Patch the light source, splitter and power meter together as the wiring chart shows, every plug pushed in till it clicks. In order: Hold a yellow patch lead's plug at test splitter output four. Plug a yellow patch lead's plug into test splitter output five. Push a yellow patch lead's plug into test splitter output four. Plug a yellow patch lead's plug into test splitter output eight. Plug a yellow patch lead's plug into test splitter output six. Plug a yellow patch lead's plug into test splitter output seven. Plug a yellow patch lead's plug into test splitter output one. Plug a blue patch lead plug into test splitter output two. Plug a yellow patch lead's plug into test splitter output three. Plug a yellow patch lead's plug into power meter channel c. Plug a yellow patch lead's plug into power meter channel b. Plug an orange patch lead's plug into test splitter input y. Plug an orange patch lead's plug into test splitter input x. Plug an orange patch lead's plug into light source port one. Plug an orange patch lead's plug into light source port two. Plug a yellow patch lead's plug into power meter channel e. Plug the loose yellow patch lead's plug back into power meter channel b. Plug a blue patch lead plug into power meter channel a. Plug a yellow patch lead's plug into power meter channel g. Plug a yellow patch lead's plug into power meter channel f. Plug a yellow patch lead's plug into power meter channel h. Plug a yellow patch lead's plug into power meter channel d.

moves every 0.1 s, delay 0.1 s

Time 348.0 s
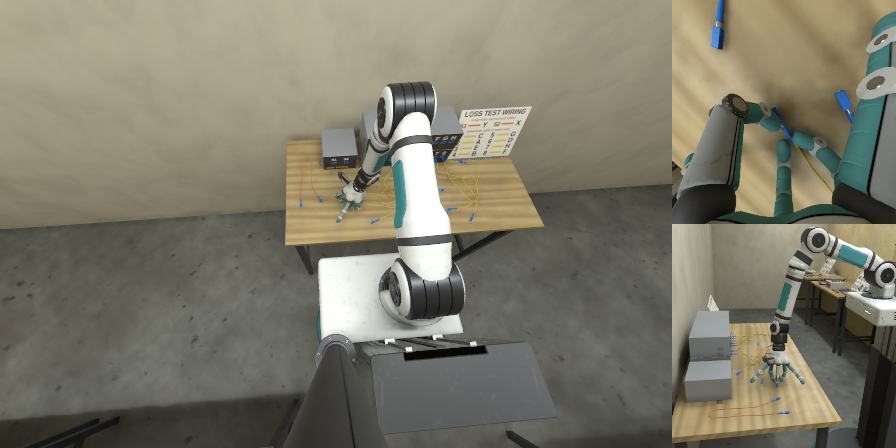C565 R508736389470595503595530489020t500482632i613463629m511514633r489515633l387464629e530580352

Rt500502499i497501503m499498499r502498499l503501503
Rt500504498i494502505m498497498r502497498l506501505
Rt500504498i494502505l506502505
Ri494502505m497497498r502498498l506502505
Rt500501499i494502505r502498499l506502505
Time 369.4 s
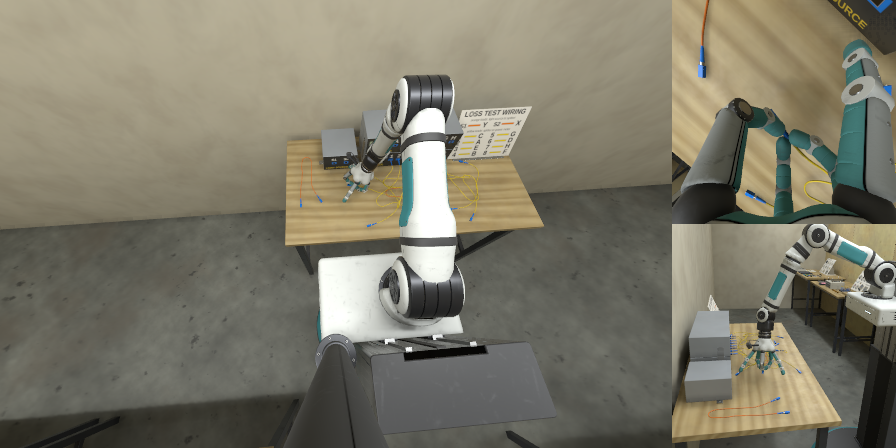C565 R516724405470595505594530483010t500488631i595469642m509510631r491511632l407470643e536576351

Rl501500500
hold
Ri496501502l505502502
Ri486505506r503498498l514505506
Ri486505506l514505505
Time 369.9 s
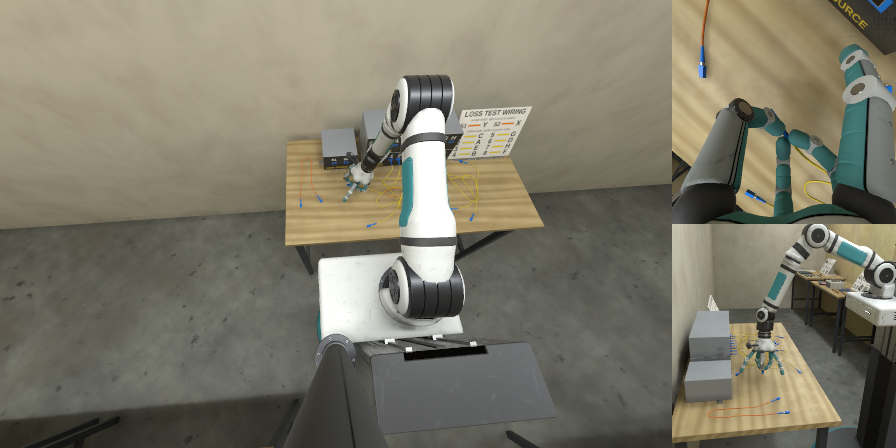C565 R516724405470595505594530483010t500488631i592470644m508510632r491511632l410471644e536576350

Ri485505505l515505505
Ri485505504l515505504
Ri485505503l515505503
Ri485505502l515505502
Ri485505502l515505501
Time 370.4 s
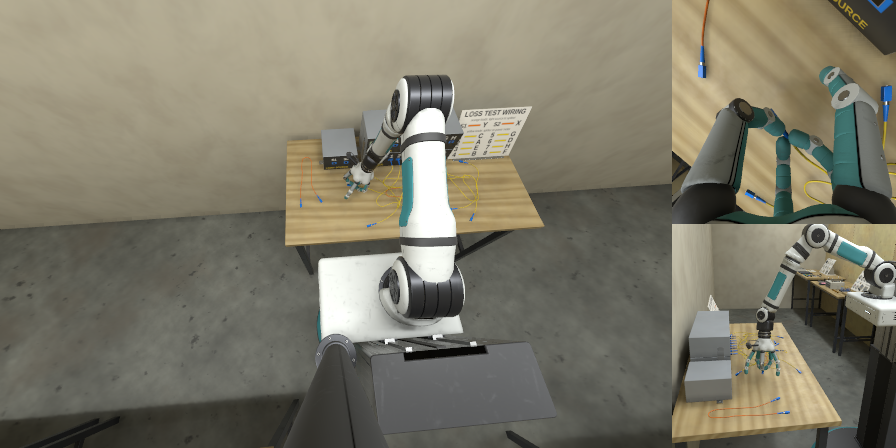C565 R516724405470595505594530483010t500488631i569478652m508510632r491511632l433478652e536576350

Ri485505501l515505500
hold
Ri485505499l515505499
Ri485505499l514504499
Ri490503498l509503499
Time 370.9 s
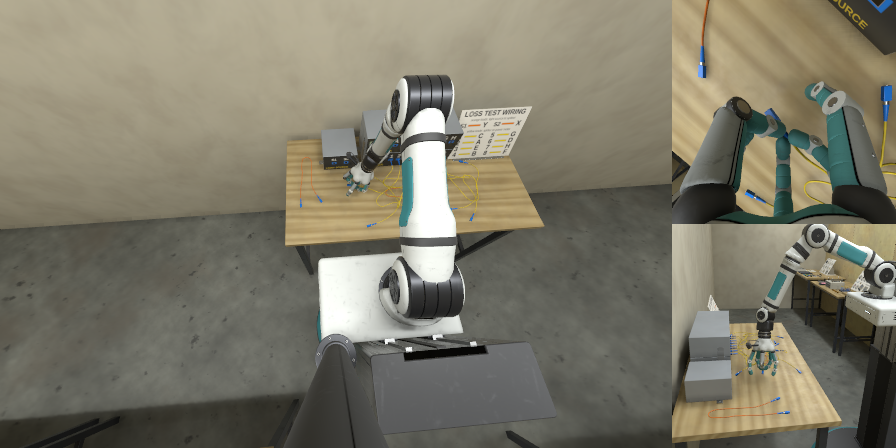C565 R516724405470595505594530483008t500490630i548485653m508510632r492510632l453485652e536576350

Ri488504497l514504497
Ri487504498l511504498
Rl510503498
Ri490503498l509503499
Ri489503497l509503498
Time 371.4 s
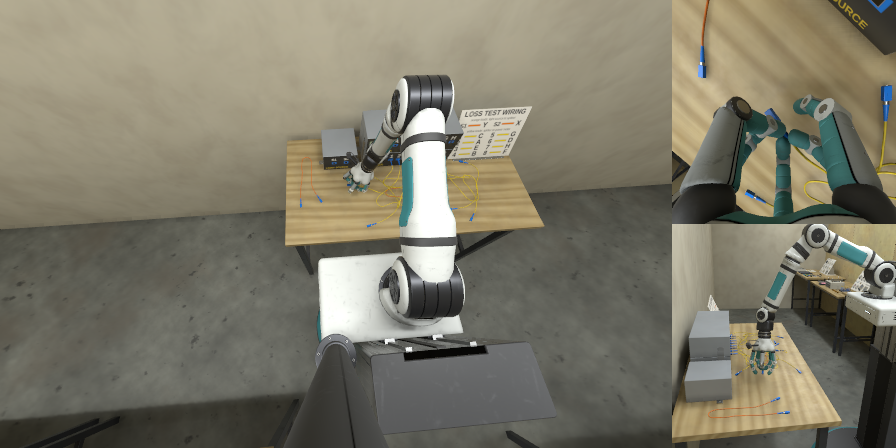C565 R516724405470595505594530483008t500490630i529491650m508510632r492510632l472491650e536576350

Ri489503497l509503498
Rl508502498
hold
hold
Rt500496508i494502500l506502500
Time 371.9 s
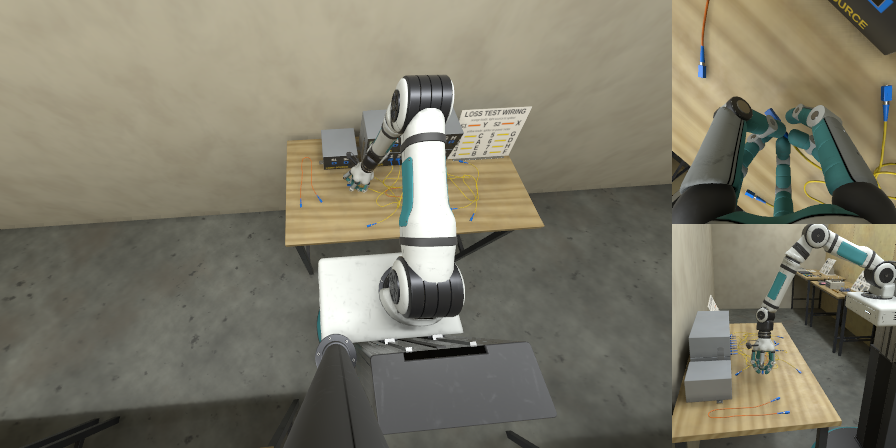C565 R516724405470595505594530483008t500490630i516494647m508510632r492510632l484494647e536576351

Rt500498507l506502500
Rt500499506i494502499l506502499
Rt500497507i495502499l505502499
Rt500493508l505502499
Rt500486509i496502499l506502499
